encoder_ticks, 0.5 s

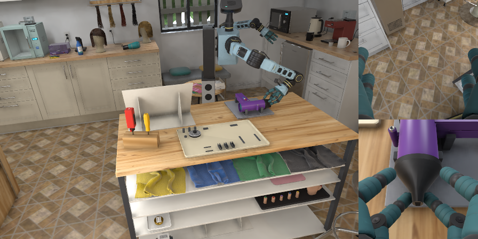R joints 83 73 -109 89 -90 113 92, 283 -480 76, -73 -20 -65, -26 97 0, 50, tips 18 -33 131, 19 33 131, -19 13 133, -19 -14 133. L joints 83 99 -67 140 -100 52 -60, 463 276 315, 75 -25 -61, -32 -95 0, 112, tips 19 66 131, 19 -66 131, -19 -66 131, -19 66 131. Torso joints 690. Base. Camera -128 -2099 793, -10 88 -46, 99 9 -6
2988,2879,808,3066,1021,3334,3095,50,18,-33,131,19,33,131,-19,13,133,-19,-14,133,2994,3174,1289,3635,907,2639,1364,112,19,66,131,19,-66,131,-19,-66,131,-19,66,131,690,0,0,2048

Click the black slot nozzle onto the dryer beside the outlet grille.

2988,2895,807,3080,1016,3333,3095,50,18,-33,131,19,33,131,-19,0,128,-19,-2,128,2994,3176,1290,3637,907,2639,1364,112,19,66,131,19,-66,131,-19,-66,131,-19,66,131,690,0,0,2048
